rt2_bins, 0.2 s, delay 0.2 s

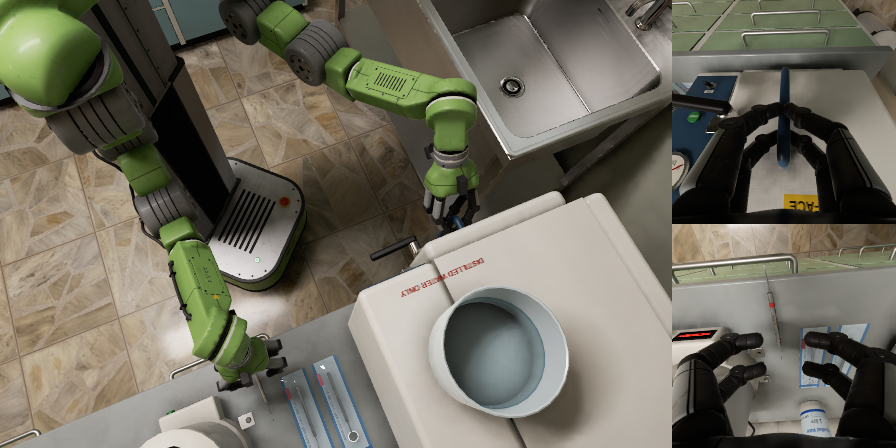R 411 -462 88, 16 -14 -98, 74 67 2, 40, tips 19 -28 131, 18 28 131, -18 28 131, -18 -28 131. L 667 -59 226, 35 -40 -85, 75 67 -1, 0, tips 18 6 147, 18 -8 147, -18 -7 147, -18 7 147. Camera 553 -421 1093, -10 30 -95, 93 38 2

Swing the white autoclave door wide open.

0 128 127 128 128 128 128 174 128 128 128 128 128 128 128 128 128 128 128 128 124 135 128 130 129 116 255 128 131 130 128 125 131 128 125 131 128 131 131
